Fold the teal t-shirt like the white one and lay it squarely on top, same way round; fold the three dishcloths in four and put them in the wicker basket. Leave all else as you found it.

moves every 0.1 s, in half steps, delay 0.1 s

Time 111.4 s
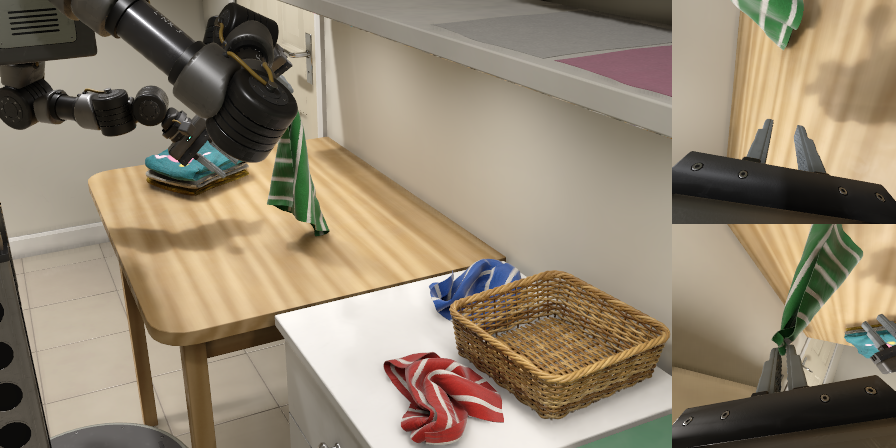C524 R473591619540557572419558499009e469572510 L438644657571570510433571477031e326607671

hold
hold
hold
hold
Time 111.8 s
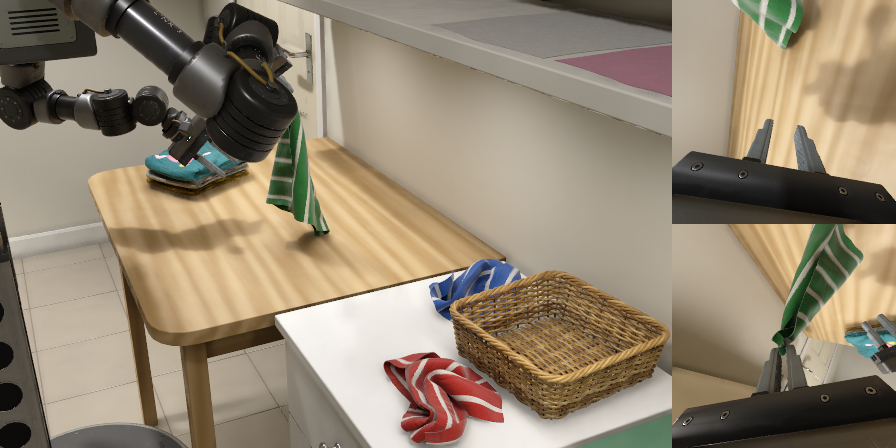C524 R474591619540557572419558499009e469572510 L438644657571570510433571477031e326607671

hold
hold
hold
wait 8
R499500499497496494500
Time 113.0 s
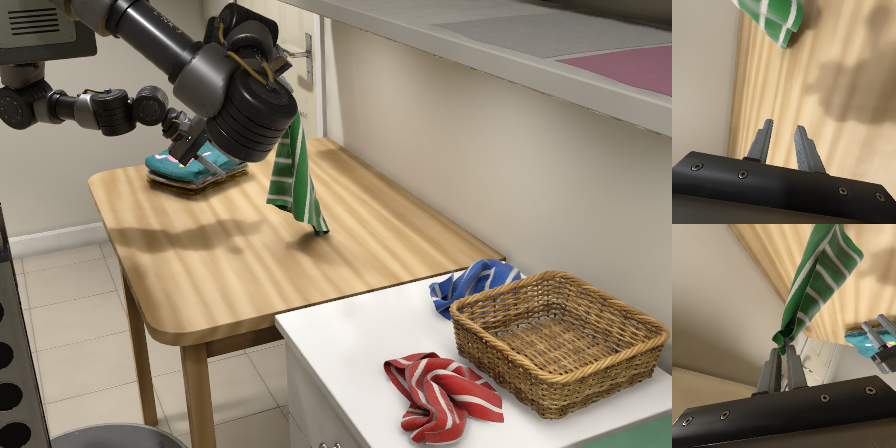C524 R474591619540557572419558499009e469572510 L438644657571570510433571477031e326607671

R497500497497492489500
R497498494495488482500
R497498494492486476500
R496496493491484472500
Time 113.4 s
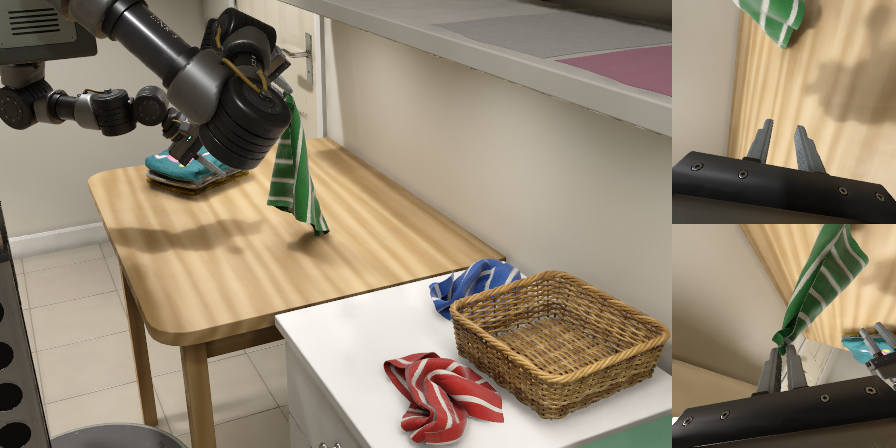C524 R473591618541556572425565493009e466574508 L438644657571570510433571477031e326607671

R496496493490482469500
R497498494490482469500
R497498494490480469500
R497496494490480469500
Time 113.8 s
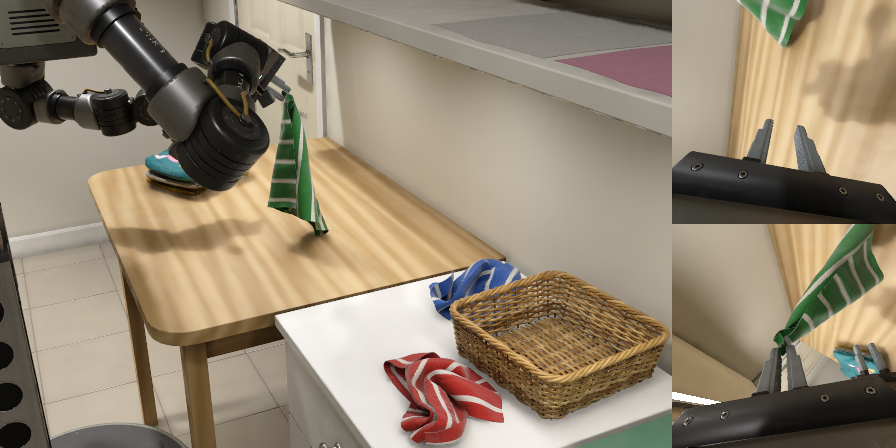C524 R472591617543552574441578479009e459580505 L438644657571570510433571477031e326607671

R497496494490480469500
R497498494490482469500
R497498494489482468500
R497498494489480468500
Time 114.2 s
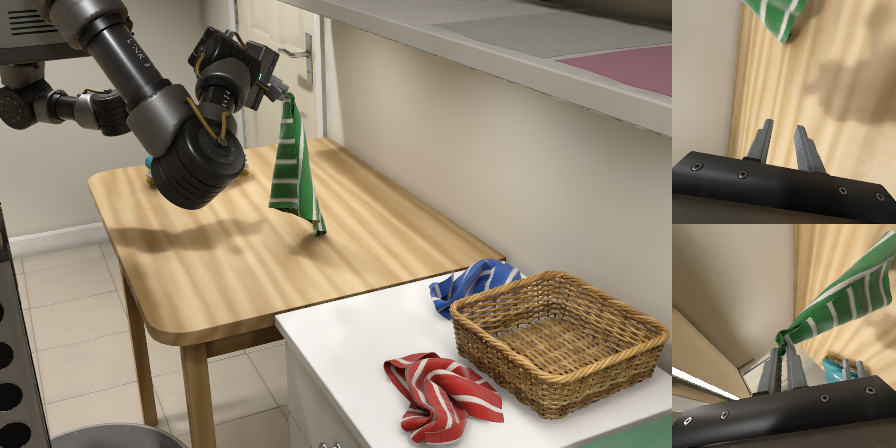C524 R472591616544548576462586466009e450586502 L438644657571570510433571477031e326607671

R497496497489480468500
R499498499490480469500
R499498499490480469500
R500498497490482469500
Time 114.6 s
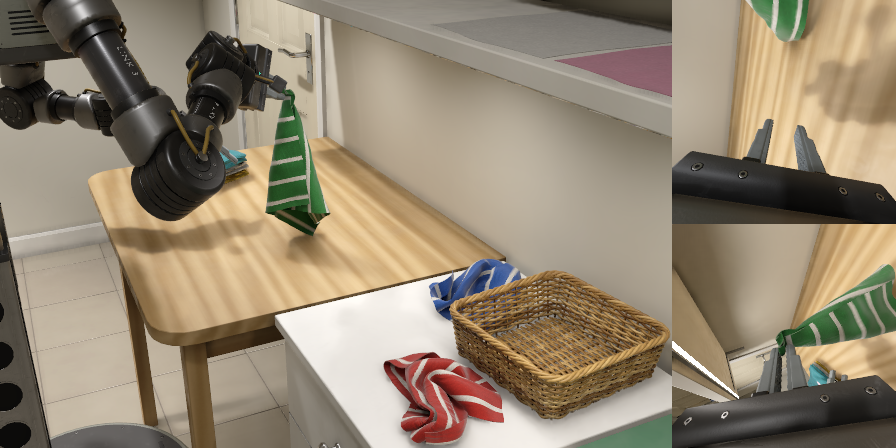C524 R472590615543545578487589456008e443590500 L438644657571570510433571477031e326607671

R499498499488482469500
R500498500486482471500
R500498500485480469500
R501498501483480471500
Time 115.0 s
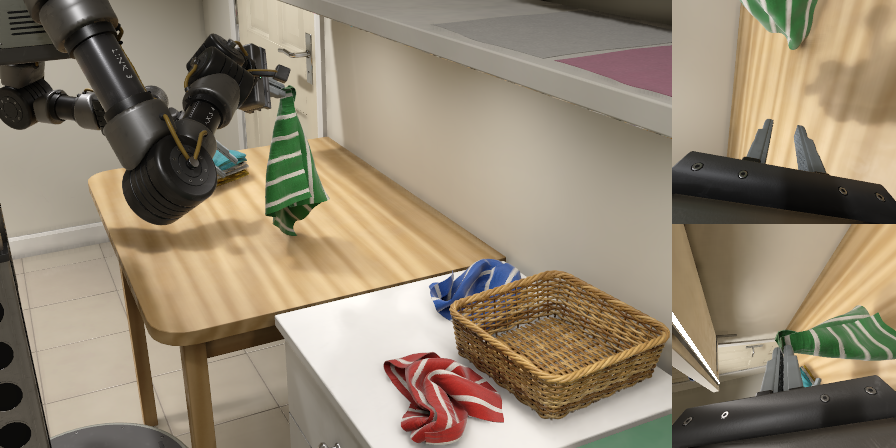C524 R471590615542543580512585449002e441591499 L438644657571570510433571477031e326607671

R500498500485480472500
R500498500485482472500
R500498500485482472500
R500498500485482469500
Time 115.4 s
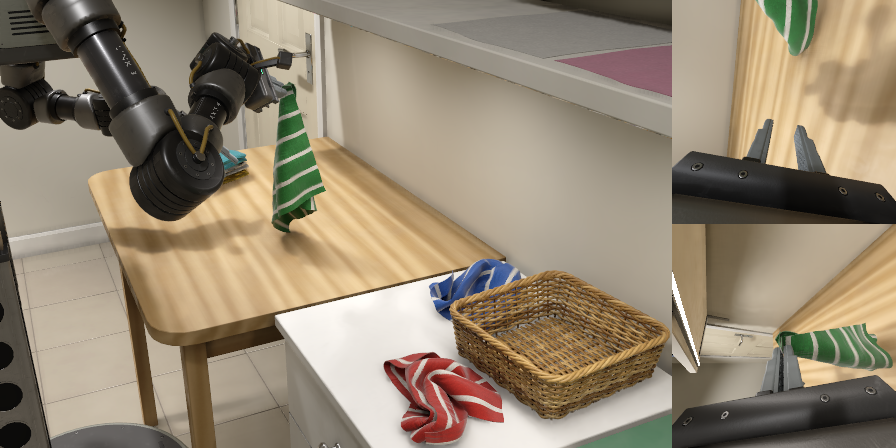C524 R472590615540543581535574443002e443589499 L438644657571570510433571477031e326607671

R500498500485480469500
R500498500485480472500
R500498500485482472500
R500500500485482472500
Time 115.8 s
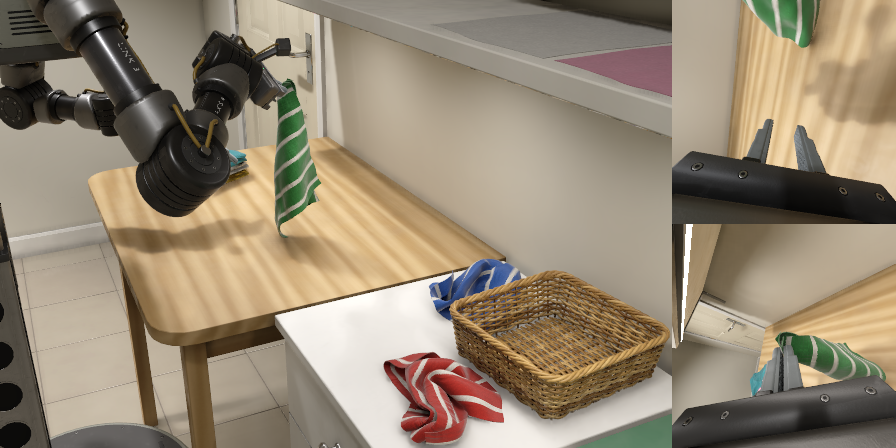C524 R472589615538544581556559442002e446587498 L438644657571570510433571477031e326607671

R499498501483482471500
R500498500485482469500
R500498500486480471500
R500500500485480472500
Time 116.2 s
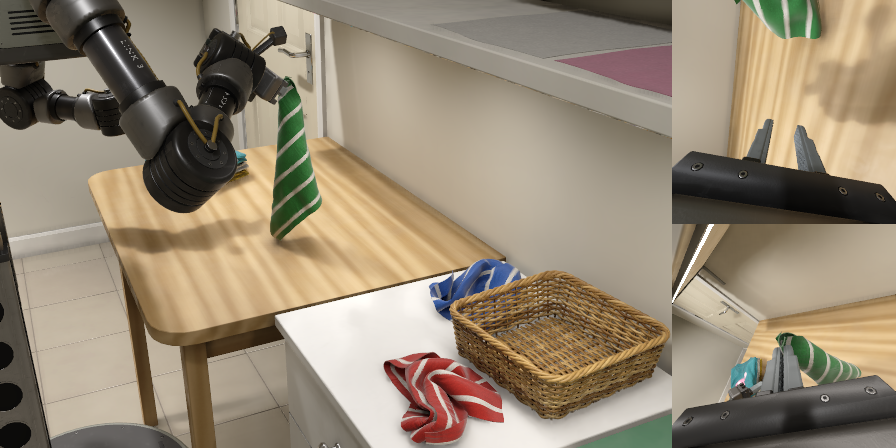C524 R471589615537545581574539445002e448586499 L438644657571570510433571477031e326607671

R500498500483482471500
R501500501483482471500
R500500500482480472500
R500500500482480472500
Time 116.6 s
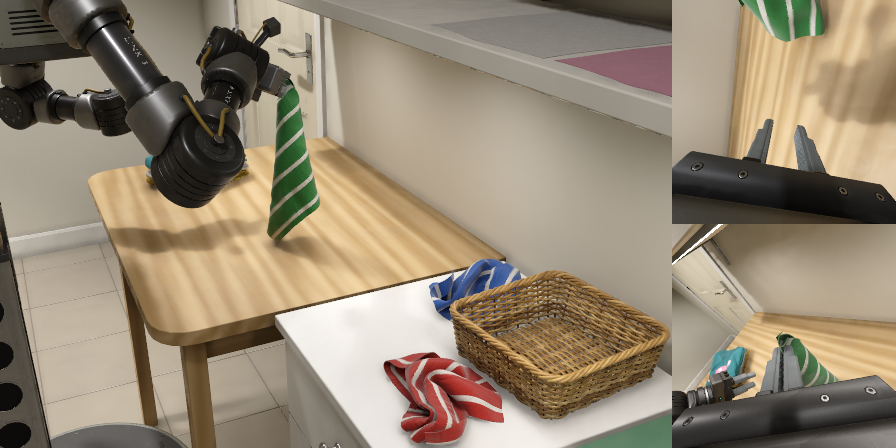C524 R472589615535547581586517452002e451584499 L438644657571570510433571477031e326607671

R499500501483480474500
R500500503483480474500
R500500503481480474500
R500500503481482474500
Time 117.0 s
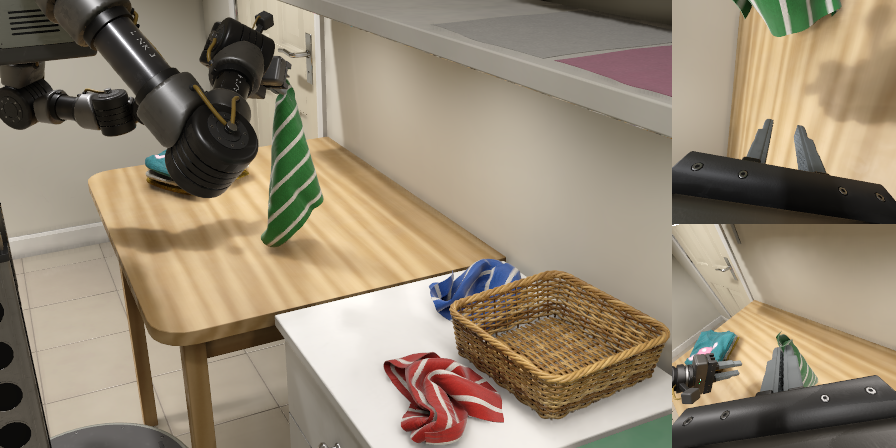C524 R472589615533551580593495464002e455581501 L438644657571570510433571477031e326607671

R500500503482482472500
R499500504483480474500
R499498504482480472500
R500498506482480472500
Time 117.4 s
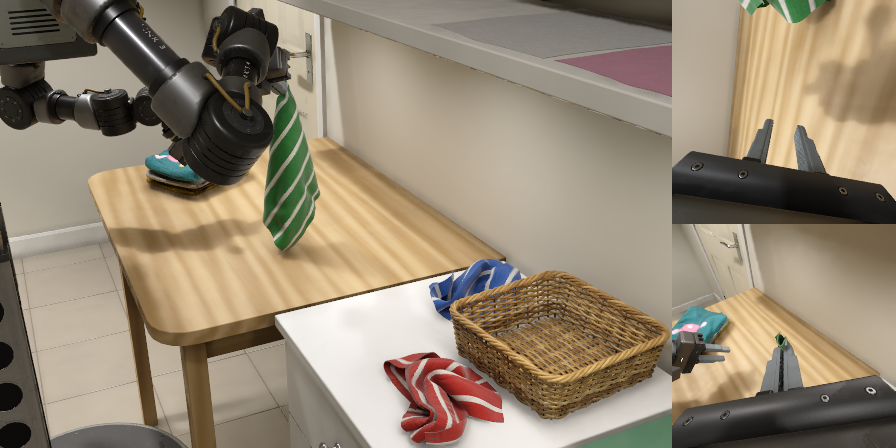C524 R472589616533554577594474479002e461578504 L438644657571570510433571477031e326607671

R502500504482480472500
R502502504482480472500
R500500503482482475500
R499500504482482475500
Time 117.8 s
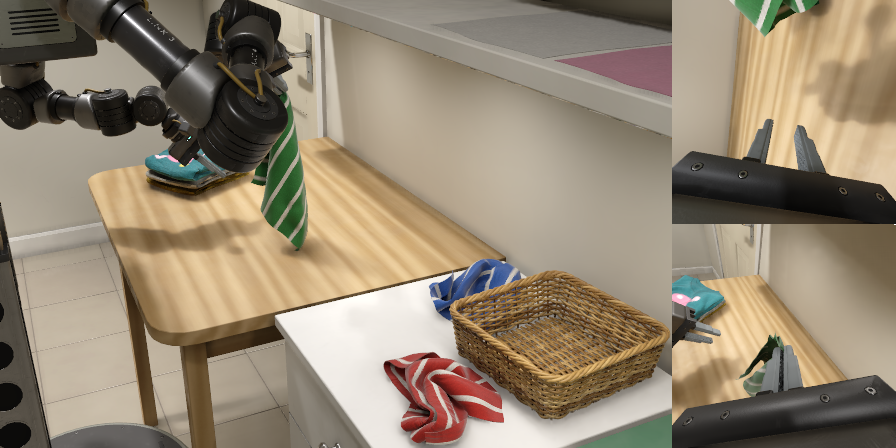C524 R472589617533557575589454496002e465575508 L438644657571570510433571477031e326607671

R499500504484484477500
R499500504488486481500
R500500503491490486500
hold
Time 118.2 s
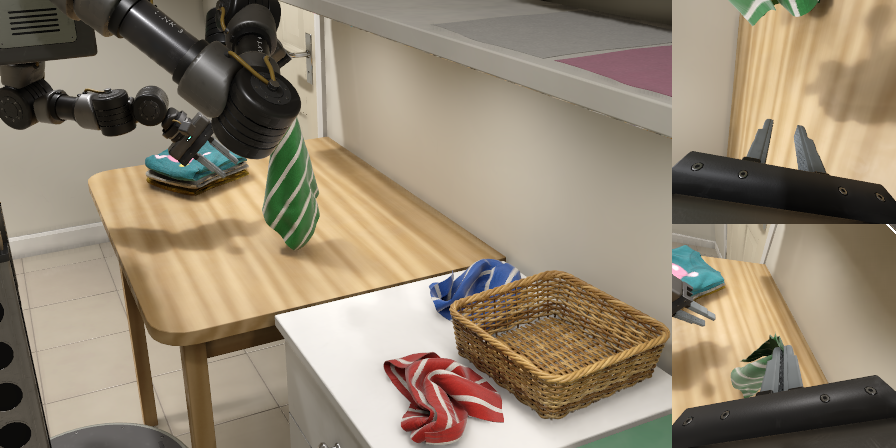C524 R472589618534560573581442510002e470572513 L438644657571570510433571477031e326607671

R500500500497498497500
hold
hold
hold
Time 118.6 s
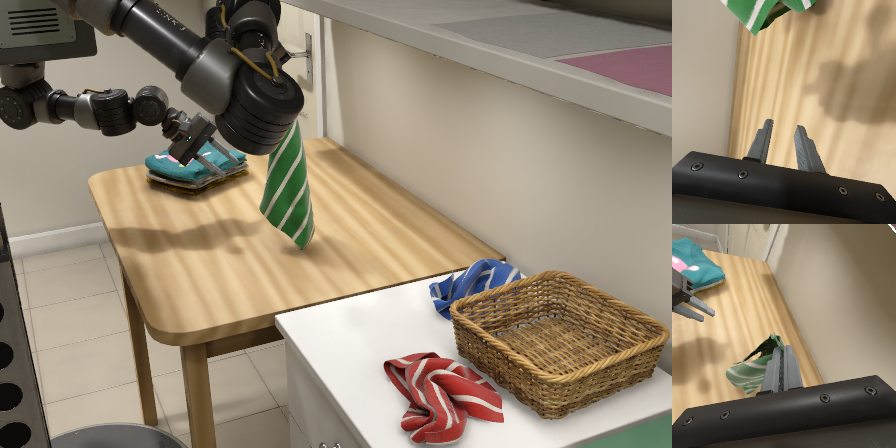C524 R472589618534560572579440512002e471571514 L438644657571570510433571477031e326607671

hold
hold
hold
hold
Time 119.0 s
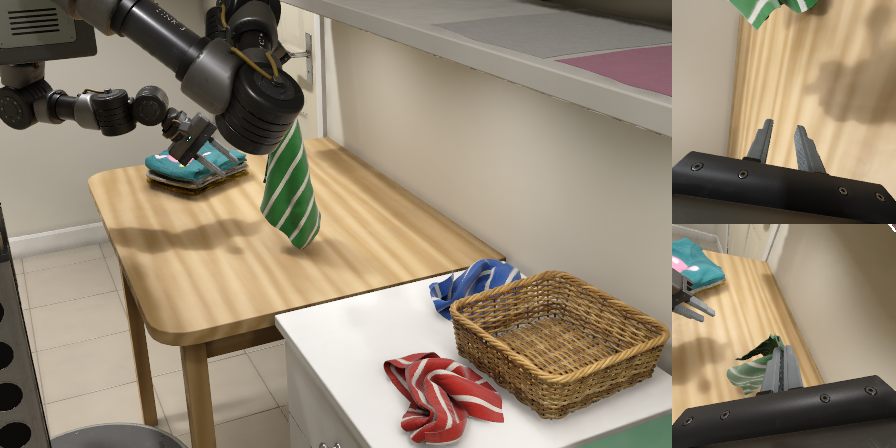C524 R472589618534560572579440512002e471571514 L438644657571570510433571477031e326607671

hold
hold
hold
hold
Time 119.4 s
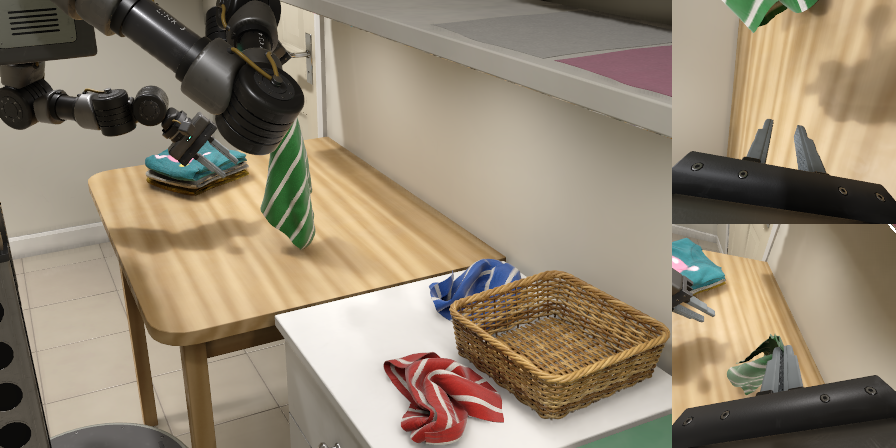C524 R472589618534560572579440512002e471571514 L438644657571570510433571477031e326607671

hold
hold
hold
hold
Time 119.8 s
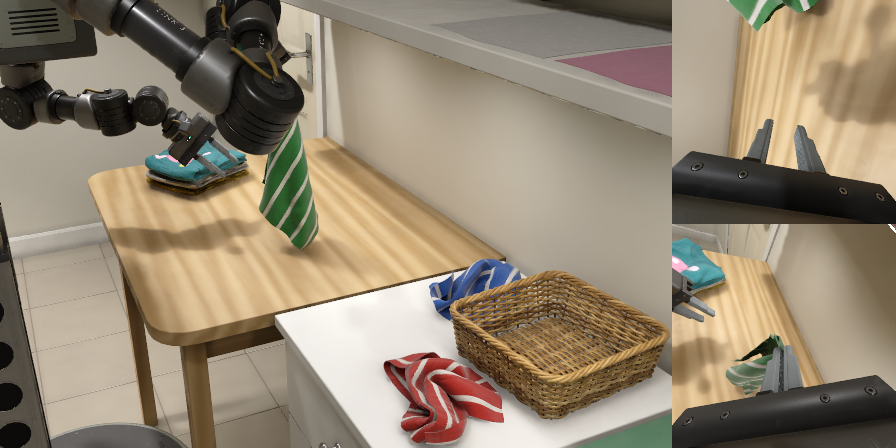C524 R472589618534560572579440512002e471571514 L438644657571570510433571477031e326607671

hold
hold
R500500500501500499500
hold
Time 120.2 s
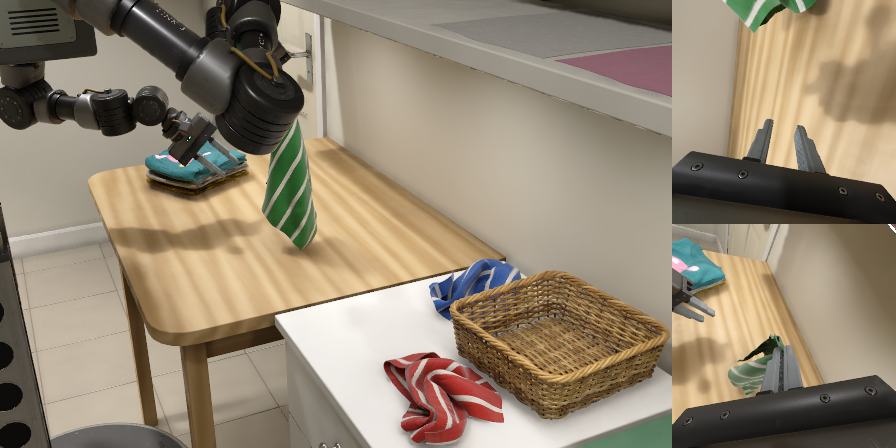C524 R472589618534560572579440512002e471571514 L438644657571570510433571477031e326607671

hold
hold
hold
hold
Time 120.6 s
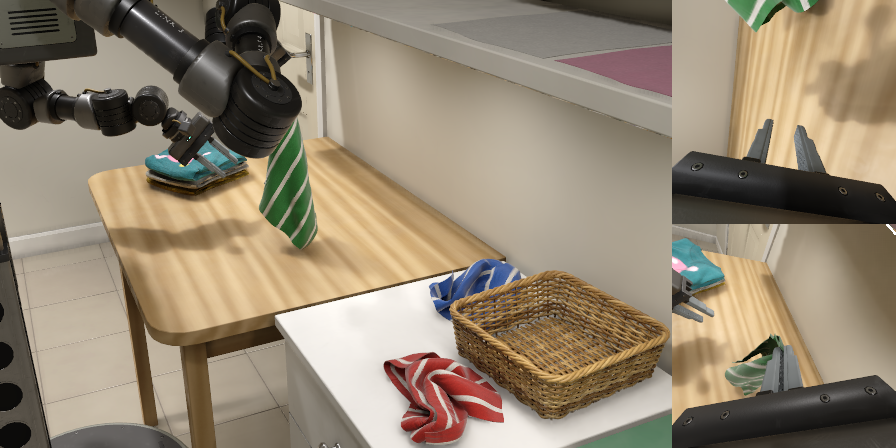C524 R472589618535560572579440512002e470572513 L438644657571570510433571477031e326607671

hold
hold
hold
hold
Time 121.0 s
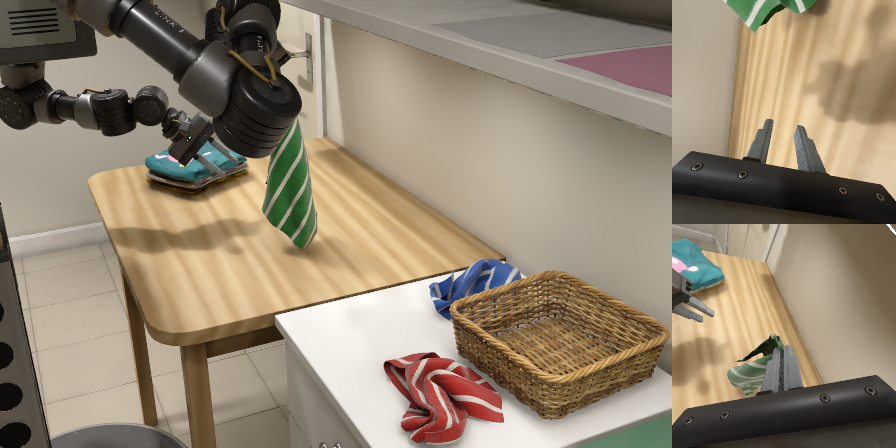C524 R472589618535560572579440512002e470572513 L438644657571570510433571477031e326607671

hold
hold
hold
hold
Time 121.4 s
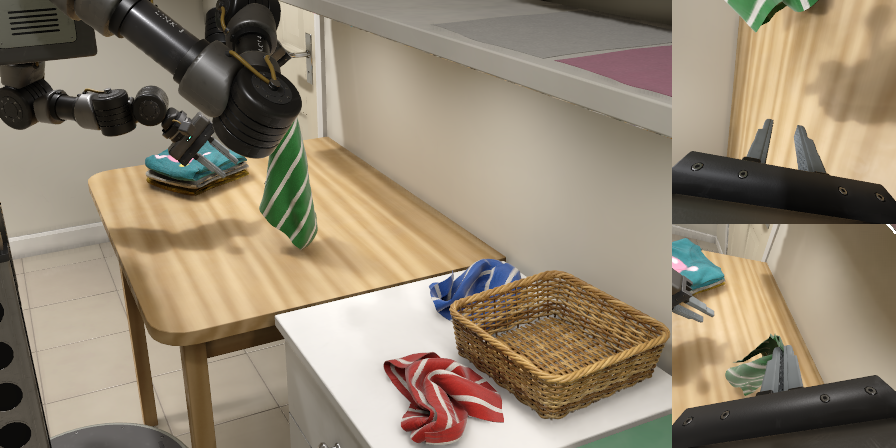C524 R472589618535560572579440512002e470572513 L438644657571570510433571477031e326607671

hold
R496498507 L493486502500494500494
R492498517 L485468505499486499500
R487498529 L473448505499478499500
R484498535 L466438510499474499500
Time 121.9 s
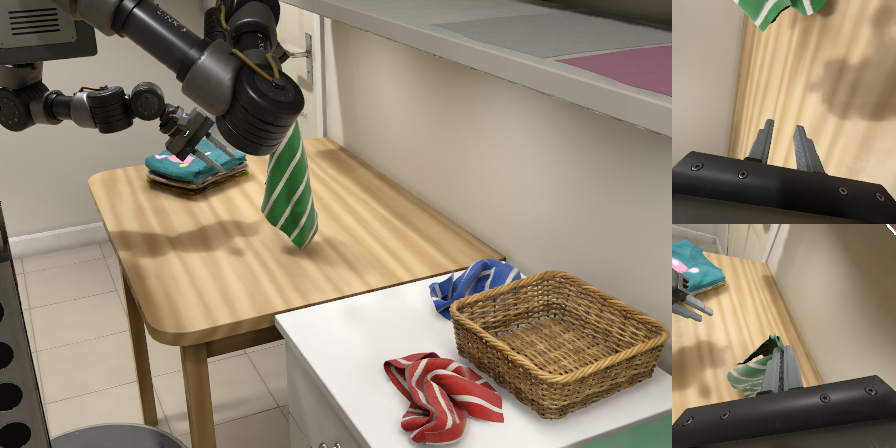C524 R471589620535560572579440512002e471571516 L436640658570570514435571473024e325607668

R483498536 L465434508496470499500
R484498535e524478550 L468442508496466499500
R487498526e525472537 L476462505493466499500
R492498517e521474525 L487480502490468496500
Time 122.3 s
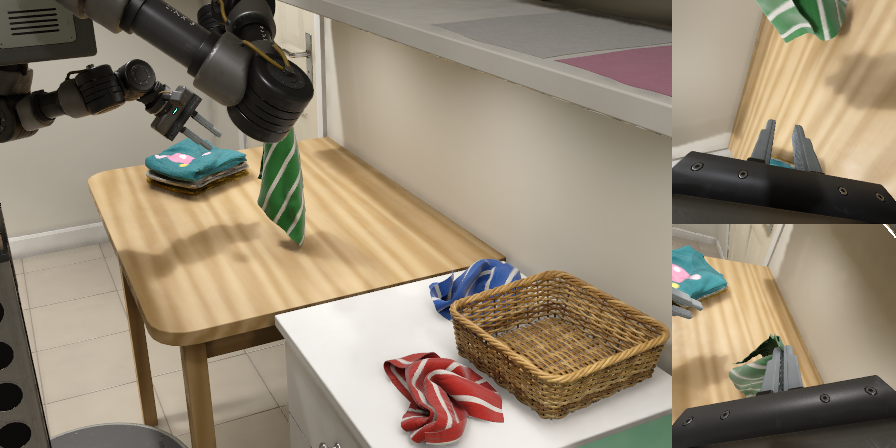C524 R467589627535559572579440512002e474570525 L430627659567569525443571458025e326608646

R495500512e510486515 L494492500484472491500
R496498510e505494513 L499498501478476485500
R496498510 L500500500475480482500
R496500510 L503500497475480482500
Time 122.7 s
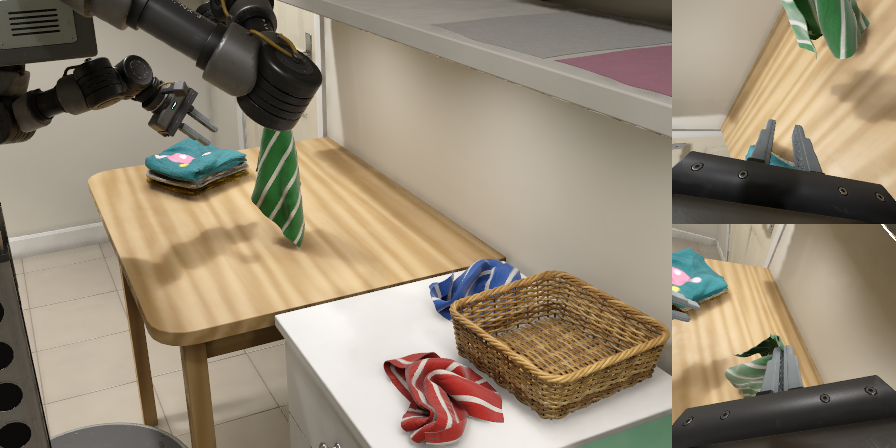C524 R466588629535560572579440512002e477567530 L429626659567568529457568440025e327607637

R496500507 L504500493475480482500
R497500503 L505500491475480482500
R497498503 L507502490475480482500
R497500506 L507502490475480482500
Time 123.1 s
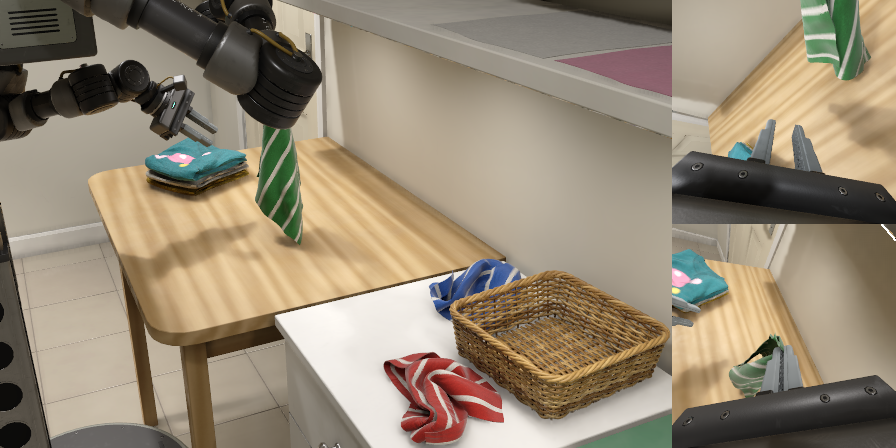C524 R466588631535560572579440512002e477567532 L430626658571565528475560424025e323607643

R497500506 L508502488477480481500
R497500506e509484505 L511502485475480480500
R499498504e513476504 L514502483474482481500
R500498503e511478502 L515502481475482482500
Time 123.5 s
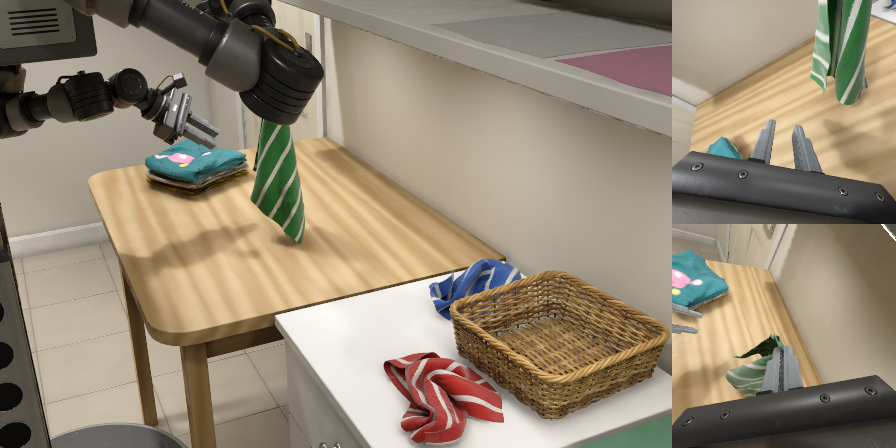C524 R465588632535560572579440512002e478566533 L432627656575560527493548413025e321607646

R497500503 L519504480475480482500
L519504477475480482500
R499500501 L522504474475480482500
R499498501 L523506469475480482500
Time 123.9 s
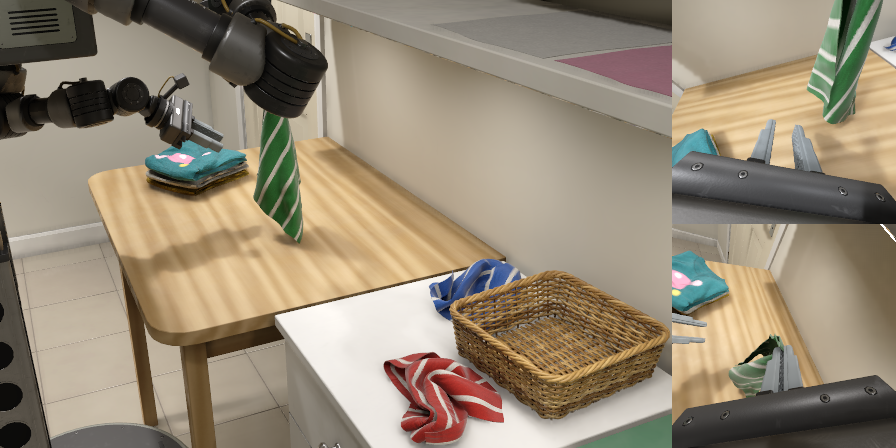C524 R465588632535560572579440512002e479563533 L435627651579555528511532406025e321607645

L527506465475482482500
R499500501 L530508465475482482500
L530508465477482484500
L530508465480482484500
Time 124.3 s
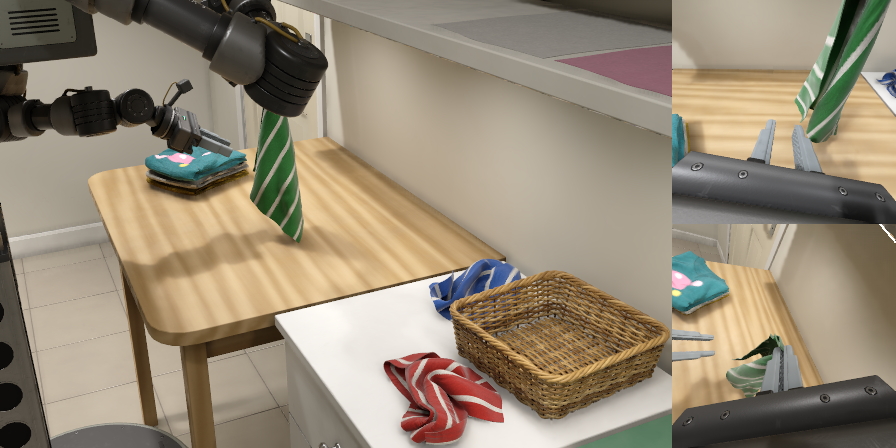C524 R465588633535560572579440512002e479563534 L441629645581550529526513404025e324607640

L526506469484486488500
L519504477487490491500
L509502487
hold
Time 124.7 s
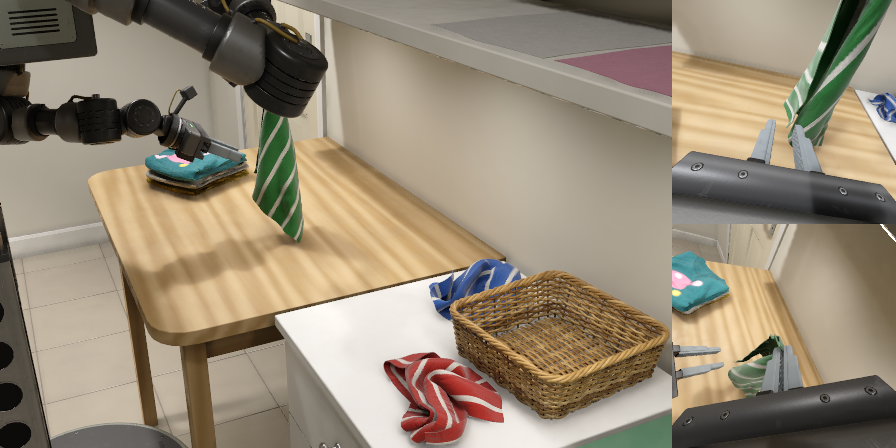C524 R465588633535560572579440512002e479563534 L446630639582547532536501407025e329606633

L500500500
L500500500
hold
hold
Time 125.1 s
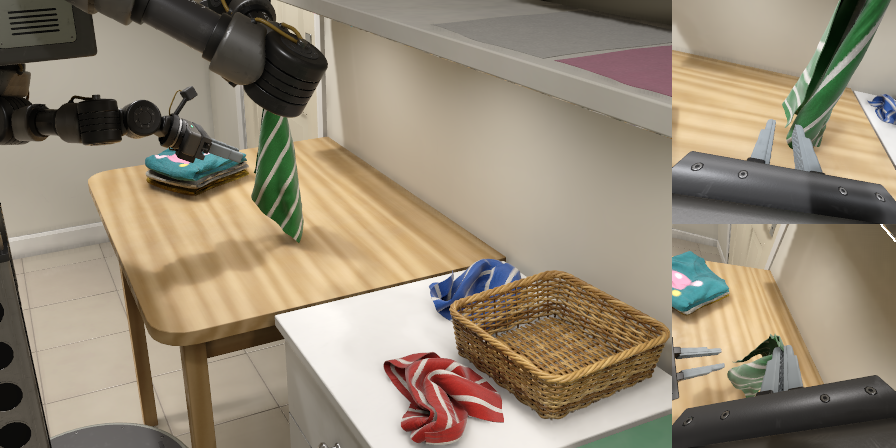C524 R465588633535560572579440512002e479563534 L446630639582547532536500407025e329606633

hold
hold
L503504500
L507510501
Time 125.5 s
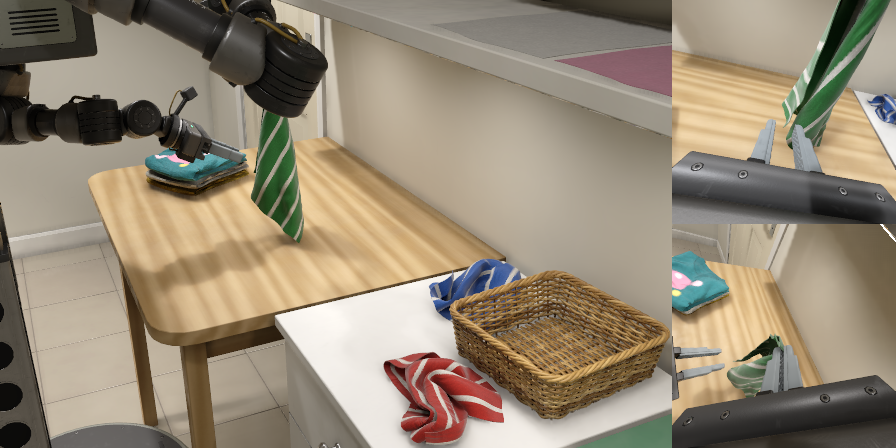C524 R465588633535560572579440512002e479563534 L446630639582547531535500407025e329606633

L511514502
L516518504
L519520504
L520520505
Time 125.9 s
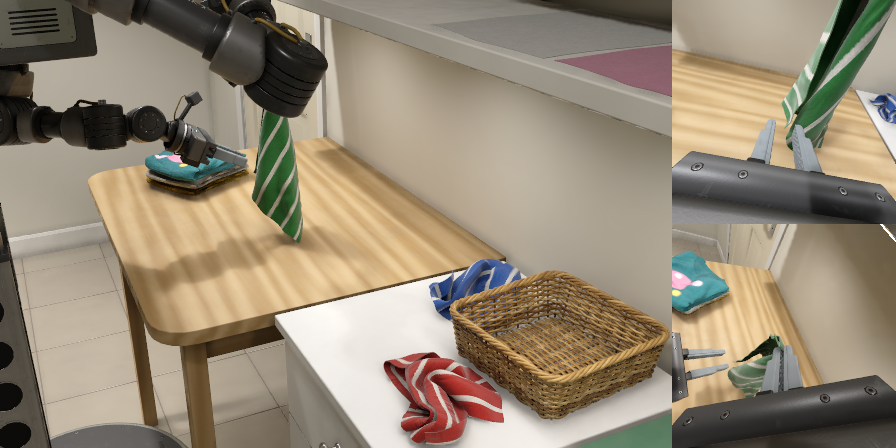C524 R465588633535560572579440512002e479563534 L448633639582547532536500407025e331607633

L521518506
L521516506e523506513
L523516508
L523516510
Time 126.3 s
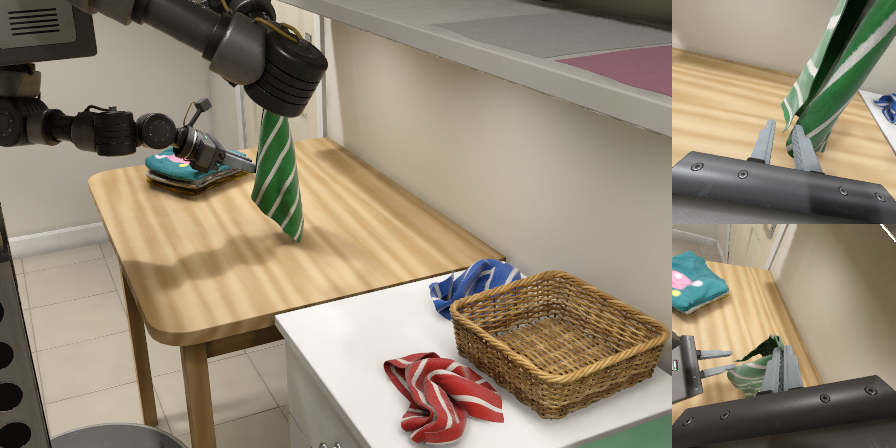C524 R465588633535560572579440512002e479563534 L453637640582547532536500407025e335608635

L523514510
L522510509
L517508508
L512506505
